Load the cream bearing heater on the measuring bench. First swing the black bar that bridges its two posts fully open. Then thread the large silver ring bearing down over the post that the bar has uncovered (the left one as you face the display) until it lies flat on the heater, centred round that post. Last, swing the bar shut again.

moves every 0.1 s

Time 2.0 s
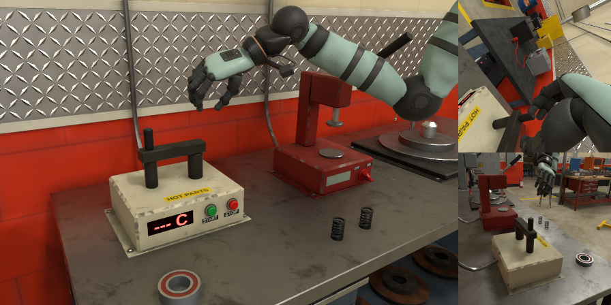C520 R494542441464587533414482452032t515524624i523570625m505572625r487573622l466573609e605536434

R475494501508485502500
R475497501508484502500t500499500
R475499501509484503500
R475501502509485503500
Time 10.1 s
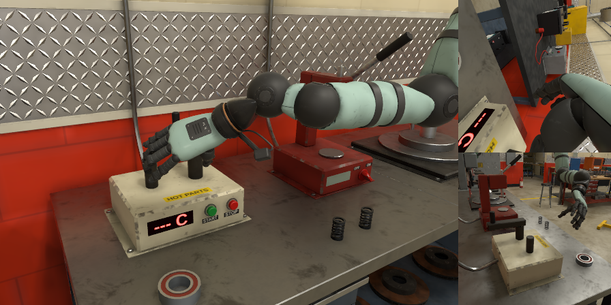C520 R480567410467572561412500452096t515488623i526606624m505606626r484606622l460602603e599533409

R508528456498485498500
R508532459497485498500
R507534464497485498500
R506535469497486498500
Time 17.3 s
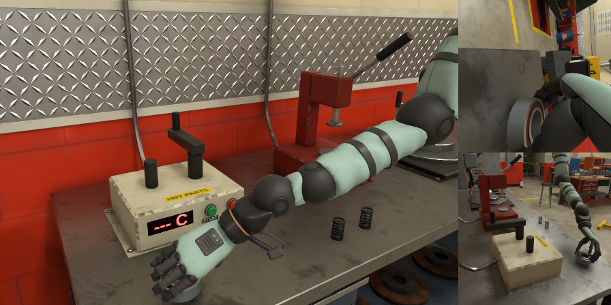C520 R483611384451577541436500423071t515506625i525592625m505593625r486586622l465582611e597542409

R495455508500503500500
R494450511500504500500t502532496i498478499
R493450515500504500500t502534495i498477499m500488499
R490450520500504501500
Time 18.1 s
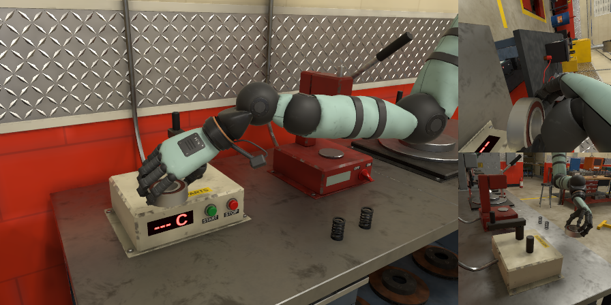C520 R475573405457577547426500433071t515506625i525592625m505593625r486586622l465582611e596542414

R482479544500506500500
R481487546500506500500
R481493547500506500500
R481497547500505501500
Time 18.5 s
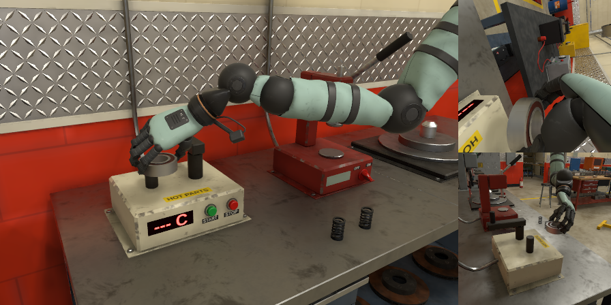C520 R467568426462577551420500440071t515506625i525592625m505593625r486586622l465583611e589539420

R482499546500505501500
R483501544500505500500
R484501539500504500500
R488501529500503500500
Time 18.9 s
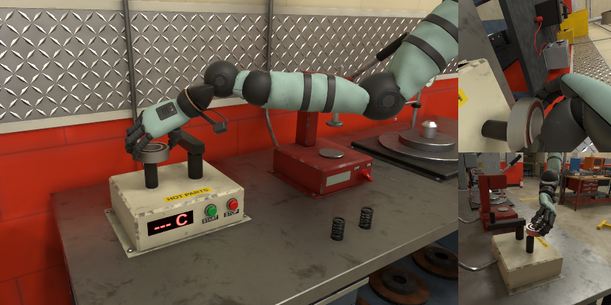C520 R461569443465577553417500445071t515506625i525592625m505593625r486586622l464583611e582534427

R492501519500502500500
R496500509
R499499503
hold
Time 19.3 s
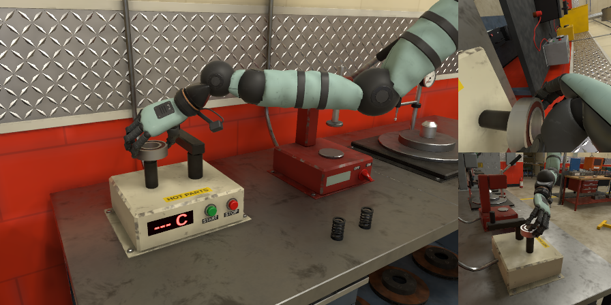C520 R459569448466577554416500446071t515506625i525592625m505593625r486586622l464583611e580532429

hold
R498504500
R497510500
R498513500
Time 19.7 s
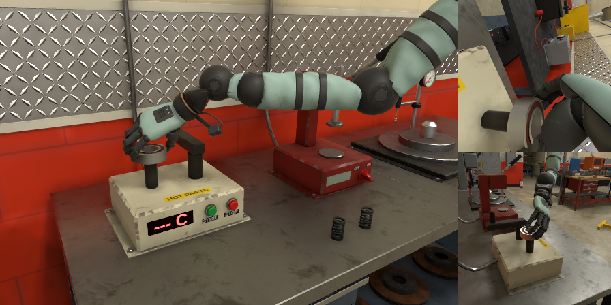C520 R459573448466577554416500446071t515506625i525592625m505593625r486586622l464583611e580532430

R499514499
R500516499
R500518500
R500521500
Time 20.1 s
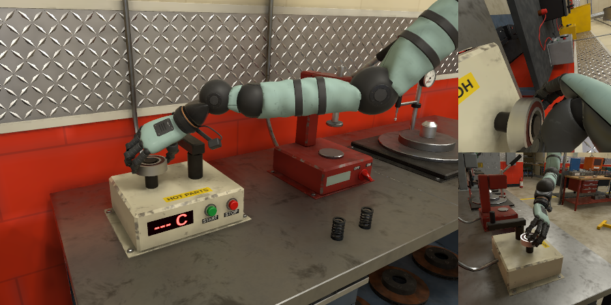C520 R458581448466577554416500446071t515506625i525592625m505593625r486586622l464583611e579531430

R500523500
R500521500
R500517500
R499511500
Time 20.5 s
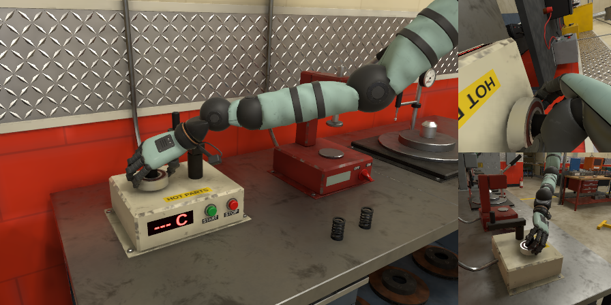C520 R459590448466577554416500446071t515506625i525592625m505593625r486586622l464584611e578530430

R499507500t502527497i499482500m500490500
Rt500509500i500494500m500497500l500501500
R500500500t500499500i500501500m500501500
Rr500501500
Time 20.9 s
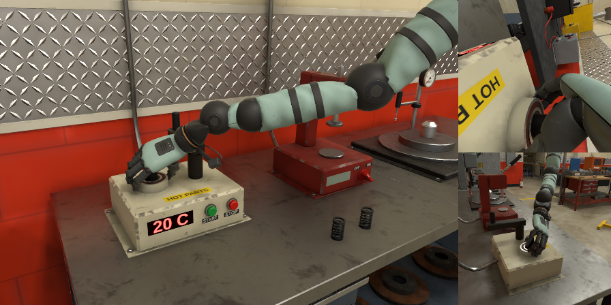C520 R458591448466577554416500446074t515504625i525593625m505594625r486586622l464584611e577530430

Ri500501500m500501500r500502500l500501500
Rt499500500m500501500l500501500
Rt500498500i500503500m500503500r500504500l499503499
Rt500492500i501506500m500506500r499509500l498508497
Rt500491499r499510500l498509497
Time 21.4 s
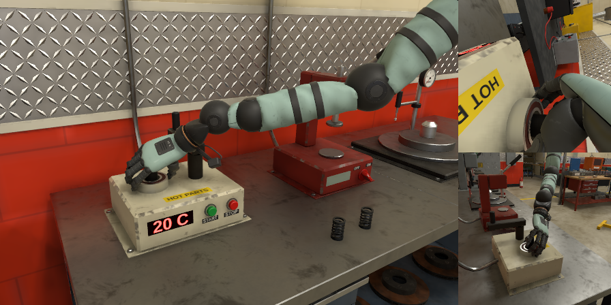C520 R458591448466577554416500446082t515500625i525597625m505598625r485591622l464586610e577530430

Rt500494500i500502501m500503500
Rt500499500m500499500l499507497
Ri500498500m500498500
hold
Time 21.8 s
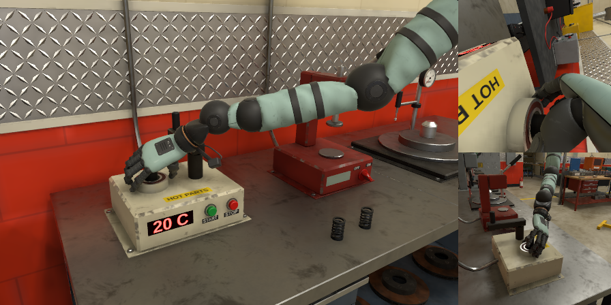C520 R458591448466577554416500446090t515495625i525599626m505600625r485598622l462594607e577530430

hold
hold
R500491500
R500479500t500501500i500497500m500498500l501497501
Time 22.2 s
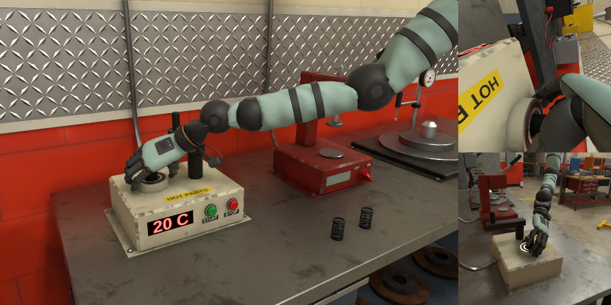C520 R458589448466577554416500446088t515495625i525598625m505599625r485598622l462593608e578530430

R500467500501501501500t500505500i499494500m500495500r500496500l501494502
R500459500502502501500t500508500i499491500m500492500r501493500l502492501
R500454500504504502500t500510500i499490500m500490500r501490500l502492500
R500451502505507503500t500510500i499490500m500489500r501490500l502491499
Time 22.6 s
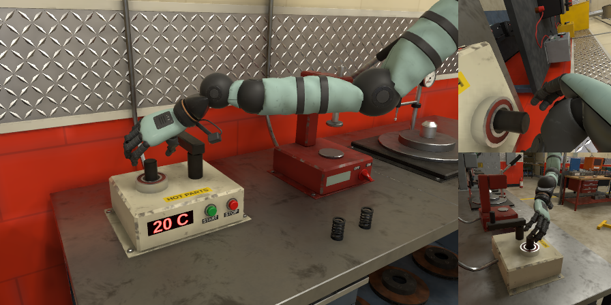C520 R459575448466576556414500448074t515502625i524590625m505592625r485593622l464584610e580532428

R503457510504512502500t500510500i499490500m500489500r501489500l502491499
R505465521503516501500t500510500i499489500m500489500r501489500l502491500
R506476528502518501500t500510500i499489500m500489500r501489499l501495500
R507486531501518500500t500510500i500495500m500490500r501489499l501497500
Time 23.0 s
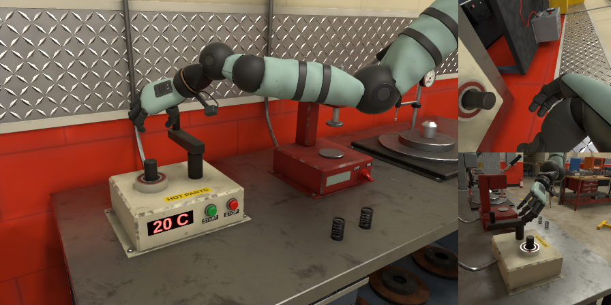C520 R461556457477572566405499468045t515516625i523575625m505576625r487577622l467571609e577529424

R508490533500519499500t500509500i500495500m500495500r500495500
R508491534499519499500t500503500m500496500r500496500
R507493533500518500500i500499500m500499500
R508495534500518500500t500507498i500496499m500497499
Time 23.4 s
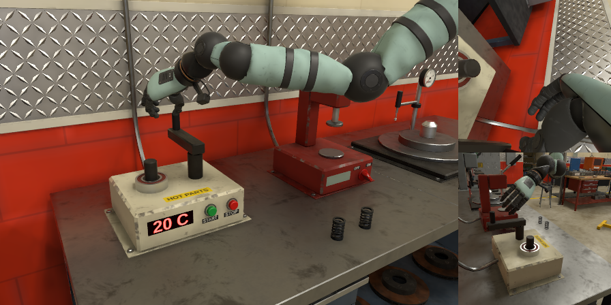C520 R465553471496573569400499495033t515522625i523570625m505570625r487570622l467571609e570523425

R507503532500514499500t500502500i500499500m500499500
R505512530500509499500t500505499i500498500m500499500
R504518525500505499500t500498501i500501501m500501501
R502518518500502500500m500501500
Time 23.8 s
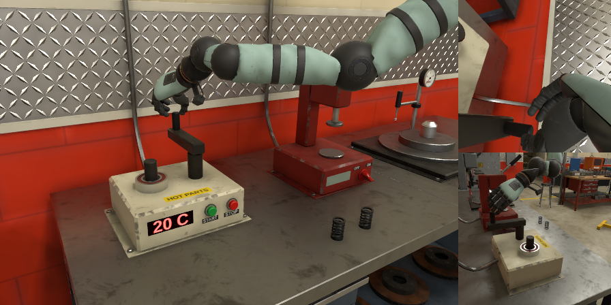C520 R469557484507573568401500511027t515527624i522569625m505569625r487570621l467571609e567519429

R501517513
R501515511t500499500
R500507506
hold
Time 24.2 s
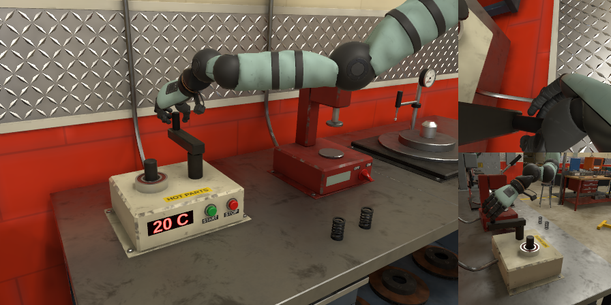C520 R469562489508573568401500511030t515524625i522569626m505570625r487570621l467571609e567520431

hold
R500500500t500503500i500497500m500498500r500499500l500498500
Rt500506500i499493500m500495500r500495500l501495500
Rt500509500m500492500r501492500l502492500
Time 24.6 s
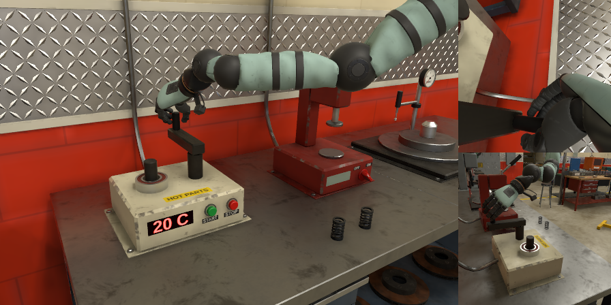C520 R469562488508573568401500511023t515528625i522566626m505566625r487567622l468567609e568520431

Rt500505500i500498499m500490500r501490500l502490500
Rt500505500i500499499m500498500r500495500l501495500
Rt501507498i499493498m500498499r500495500l501495500
Rt502523491i499484496m500494497
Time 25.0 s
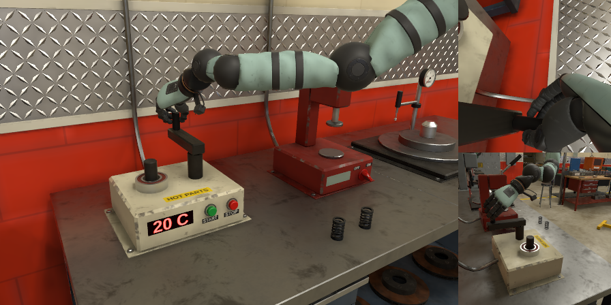C520 R469562488508573568401500511017t515533625i522565626m505564626r488559622l469559609e567520431

Rt504535483i498477492m500488495
Rt505535482i498477491m500488494
Rt505536482i498476491m500487494r500499500
Rt506539479i498473489m500486494
hold
Rt506538479i498474489
Rt506536481i498476490
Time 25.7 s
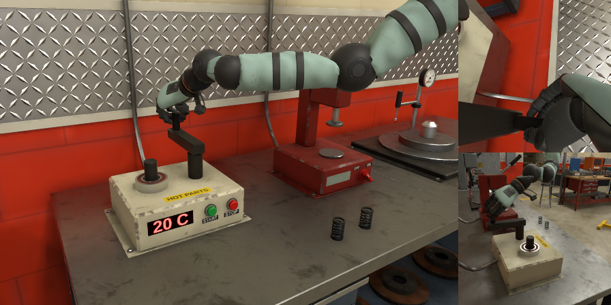C520 R469563488507573568401500511014t514535624i522564626m505564626r488556622l470558609e568520431

R498500499500498500500t506534483i498476491m500487494
R496500497500496500500t506533483i498477491
R493500495501494499500t506533484
R490500492501491499500t505532485i498478492
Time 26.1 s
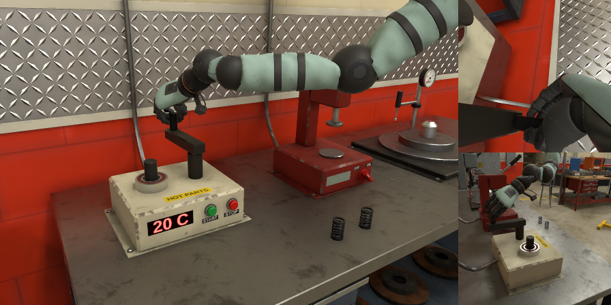C520 R467563487504573568400500505014t514534624i522564626m505563626r488556622l470558609e569521432

R487500489500487500500m500488495
R487500486500485500500
R487500484500484500500
R488500482500484500500t506532485i498480492m500489495
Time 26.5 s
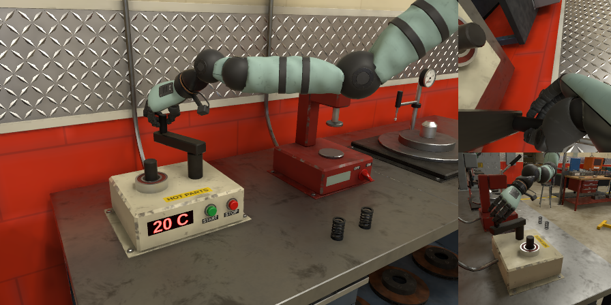C520 R460563481486573567402500480014t513533624i522563626m505563626r488556622l470558609e572524434

R489499480500484500500t507531485i498481493
R490499479500483500500t507531486
R493500479500483500500
R495500478500483500500
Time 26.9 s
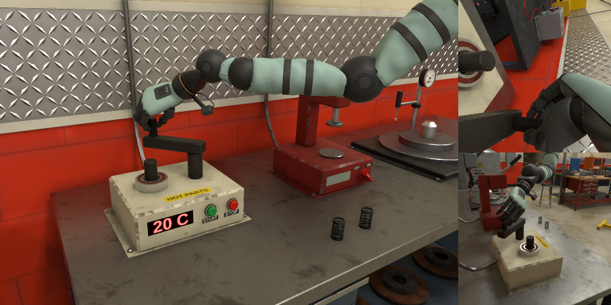C520 R456563471470573562410500456015t513533624i522562626m505563625r488556622l470558609e575527436

R497499477499483500500
R499500478499483500500
R501500478500483500500
R502500477500483500500
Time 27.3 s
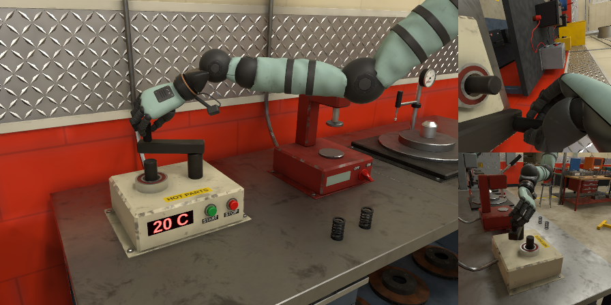C520 R455563461455573552425500434014t513533624i522562625m505563625r488557622l470558609e577528440

R504500479500484500500
R505499481500485500500t508532486i499483494
R506500482499487500500
R507500485500488500500
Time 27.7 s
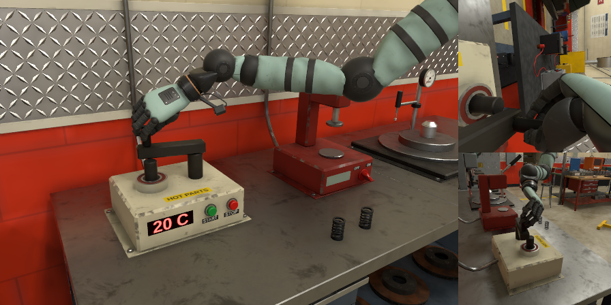C520 R457563453444573540441500419014t513533624i522561625m505563625r488557622l470558609e578528443

R506500487500489500500
R506500489500491500500
R505499491500493500500t509532486i499485495m500490496r500499500
R505500492499494500500
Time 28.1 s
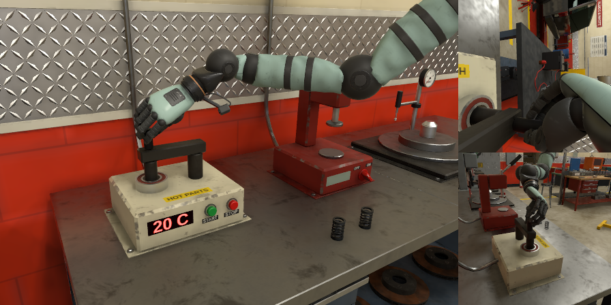C520 R459563448440573533452500412014t513532624i522561625m505563625r488557622l470558609e577527445

R504500494499495500500
R503500495500497500500t507524491i499489496m500493497
R502500495t502508498i500496499m500497499
Rt497499500i500502500m500500499r500500499
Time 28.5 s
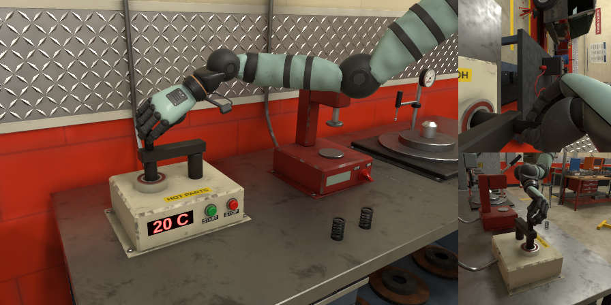C520 R460562447438573530456500410014t516532625i521558625m505563625r488558623l470558609e577526446

Rt497499500i500504501m500501500r500500499l500501500
Rt498500500i500504501m500502500l500502500
Rt499501499i500503500m500502500r500501500
Rt499500499i500504500m500504500r500503500l499504500
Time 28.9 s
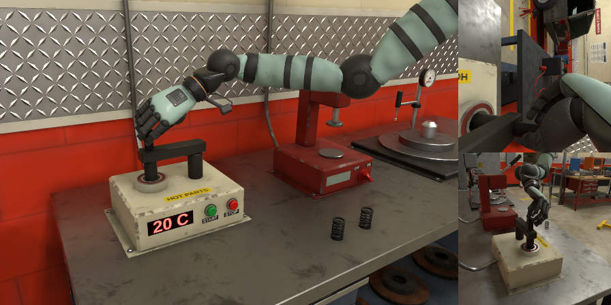C520 R460563446438573530456500410021t514528625i522562625m505564625r488559622l469559609e577527446

Rt499495499i501507500m500506500r499508500l498507500
Rt500493499i501508500m500508500r499510500l498508500
Rt501494499i500505500m500505500r499509500l498509500
R501498500t501500500i500501500m500501500r500504500l499504500
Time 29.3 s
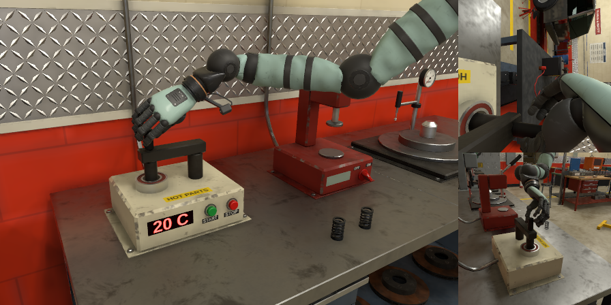C520 R460562446438573530456500410035t514521624i523570625m505572625r487569622l467569609e577527446

R505491499t501499500i500502500m500502500r500504500l499505500
R509483496t501496500i501506500m500505500r499506500l499507500
R513474490500501500500t501492500i501509500m500509500r499509500l498510500
R514469482500503500500t500490500i501511500m500510500r499511500
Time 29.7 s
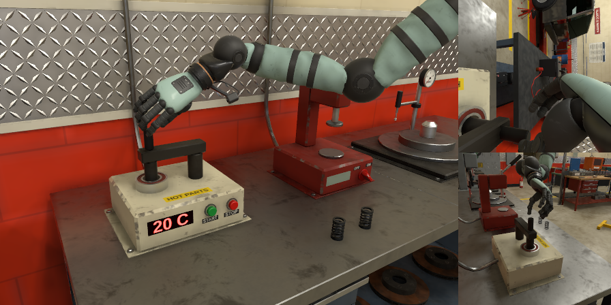C520 R464555444438573530456500410043t515518624i523575625m505577625r487576622l466577609e579529445

R509473469501506501500t500489500i501511500m500511500r499511500l498509500
R504480459501509501500t500489500i501510500m500510500r499510500
R501486456501510502500m500506500l499505500
R499490460501510502500
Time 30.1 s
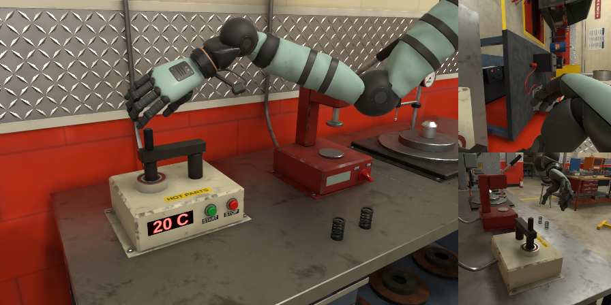C520 R466545426441571539444500417069t515505624i524588625m505589625r486588622l464586609e583534434

R499494467501508501500
R499495476501506501500r500501500
R500498487
R500500495501501501500
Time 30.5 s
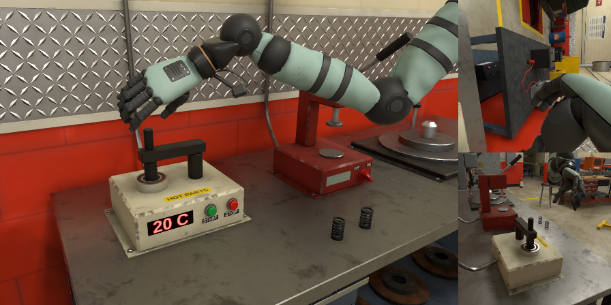C520 R465543418444570544438500421070t515504624i524589625m505589625r485589622l464587609e584536424

hold
R500500500
hold
hold
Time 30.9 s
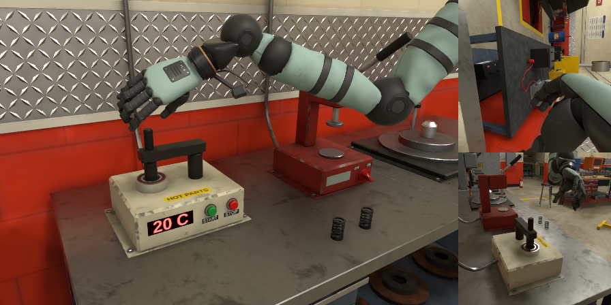C520 R465543418444570545438500422070t515504624i524589625m505589625r485589622l464587609e585536424

hold
hold
hold
hold
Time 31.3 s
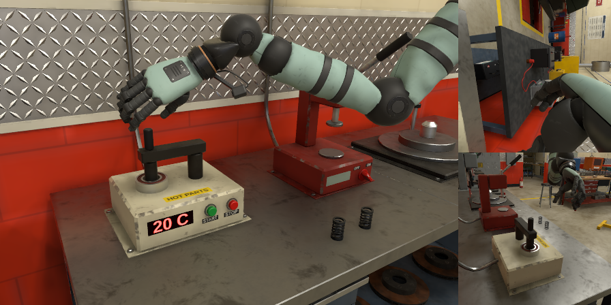C520 R465543418444569545438500422070t515504624i524589625m505589625r485589622l464587609e585536424

done
